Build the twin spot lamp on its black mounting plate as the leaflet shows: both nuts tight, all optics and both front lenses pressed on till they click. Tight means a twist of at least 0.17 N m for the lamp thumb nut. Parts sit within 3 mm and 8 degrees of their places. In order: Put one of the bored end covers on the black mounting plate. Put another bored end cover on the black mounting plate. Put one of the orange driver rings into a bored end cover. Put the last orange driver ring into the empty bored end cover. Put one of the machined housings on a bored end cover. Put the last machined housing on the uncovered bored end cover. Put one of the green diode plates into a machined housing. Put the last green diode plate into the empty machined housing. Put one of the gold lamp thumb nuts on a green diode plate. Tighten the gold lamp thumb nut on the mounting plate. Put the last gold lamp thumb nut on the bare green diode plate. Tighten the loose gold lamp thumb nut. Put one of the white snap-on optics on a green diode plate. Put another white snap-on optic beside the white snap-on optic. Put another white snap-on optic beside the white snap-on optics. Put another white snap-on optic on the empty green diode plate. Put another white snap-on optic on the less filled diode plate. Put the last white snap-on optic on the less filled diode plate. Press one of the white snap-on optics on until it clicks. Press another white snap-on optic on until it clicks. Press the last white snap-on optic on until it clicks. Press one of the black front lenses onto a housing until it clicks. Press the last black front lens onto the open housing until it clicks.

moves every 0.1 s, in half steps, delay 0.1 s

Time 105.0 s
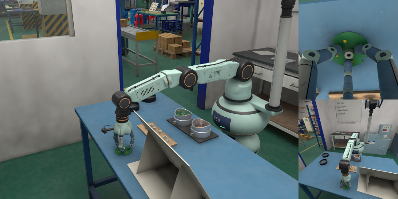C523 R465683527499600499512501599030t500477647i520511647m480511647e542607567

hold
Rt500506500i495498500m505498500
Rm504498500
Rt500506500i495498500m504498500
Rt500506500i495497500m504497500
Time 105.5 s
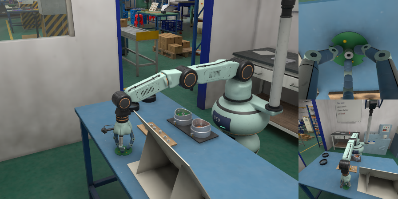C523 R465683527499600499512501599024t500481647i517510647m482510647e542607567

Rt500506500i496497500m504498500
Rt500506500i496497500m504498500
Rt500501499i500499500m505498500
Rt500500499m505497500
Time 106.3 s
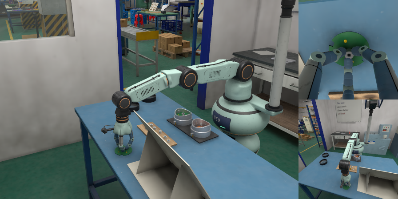C523 R465683527499600499512501599012t500487647i513508647m488507646e542607567

R500476500500498500500t500513493i484489490m514492491
R507454501502494499500t500511495i486489492m513494493
R515434503501492497500m513495493
R527414508501488497500i486488491m514494492
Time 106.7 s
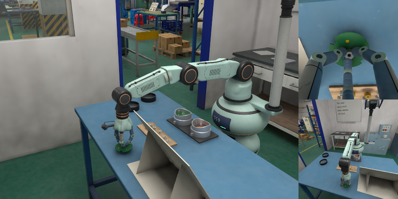C523 R466676527499600500509500600011t500488647i512509647m488506646e543602567

R541408512502484499500t500512494
R564418517500484500500t500513493i483487489m516493491
R586440523500484500500t500515492i482486488m517493490
R602464528502484499500t500516492i481486487m518492489
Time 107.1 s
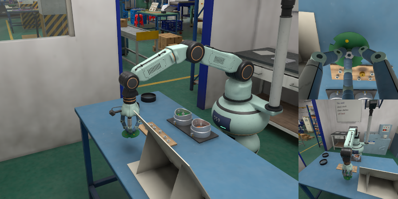C523 R477659530499600499498501600011t500488647i513509647m488506646e549574570

R609486531501484497500
R610498530501484497500t500515492i481485487
R610500530501484497500
R610500530502484499500
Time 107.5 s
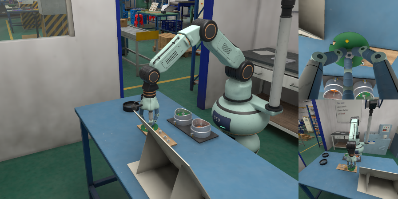C523 R500656536499600500486500599011t500488647i513509647m488506646e563550575

R609500531502484499500
R609500531501484497500
R609500531501484497500
R610500529501484497500m518493489
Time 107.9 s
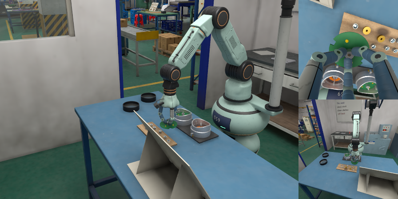C523 R524656543499600500474500597011t500488647i513509647m489506646e577536580

R608500530501484497500
R608500530502484499500
R603500530502484499500
R592500527499486498500
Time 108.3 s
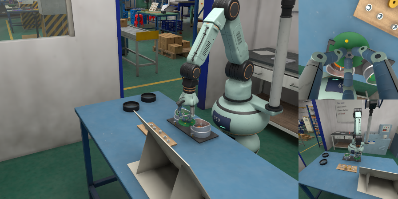C523 R548656549499600500462499593011t500488647i513508647m489507646e590527585

R579500523499488498500
R564500517501490497500
R548498512501492497500t500513494i484486489m516495492
R524500507t500514492i482485487m517494490
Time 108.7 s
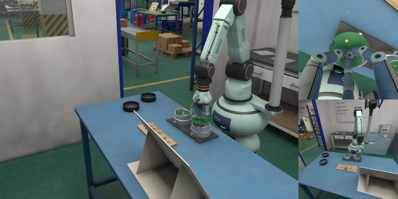C523 R564656554500600500454500589011t500488647i513508647m489507646e600522590

Rt500510495i486488491m513497494
R500500500
Rm512496494
Ri484489490 B499499500
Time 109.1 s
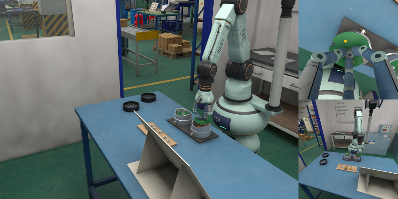C523 R566656554500600500453500588011t500488647i514507647m489508646e601522591

B495495500
B486487500
B477479500
Rt501511495i483490490m511494494 B472474500
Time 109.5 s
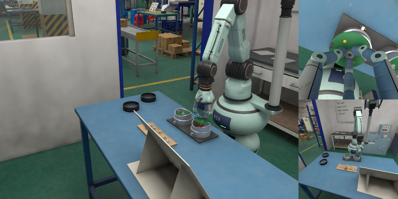C523 R567656558500600500453500588012t500488647i514507647m490508646e602522594

B471473501
B473475501
B479481500
B490490500
